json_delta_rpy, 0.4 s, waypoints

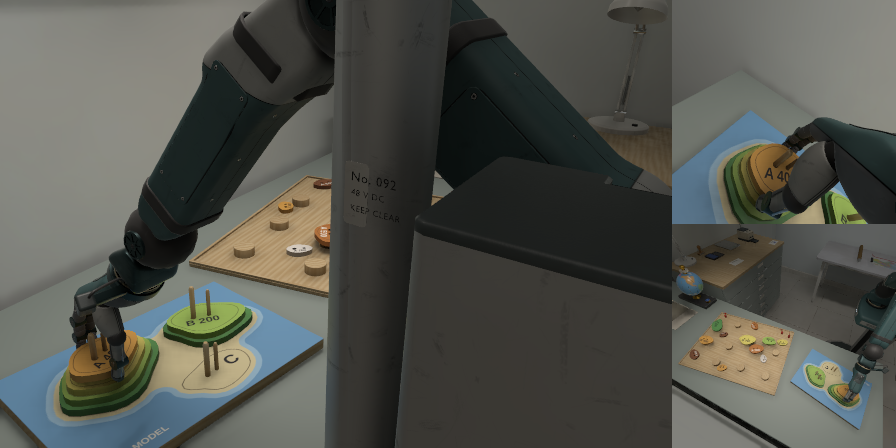R 55 629 66, -10 3 -99, 16 99 1, 71, tips 16 6 125, 20 92 126, 4 93 126. Base. Camera -310 42 541, 77 49 -40, 55 -84 3

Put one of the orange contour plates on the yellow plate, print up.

{"arm": {"position": {"x": -0.5, "y": -0.4, "z": 0.3}, "grip": 0.82, "thumb": {"thumb_x": -0.1, "thumb_y": -4.7, "thumb_z": 0.0}, "index": {"index_x": 0.3, "index_y": 4.8, "index_z": 0.0}, "middle": {"middle_x": 0.0, "middle_y": 4.8, "middle_z": 0.1}}}
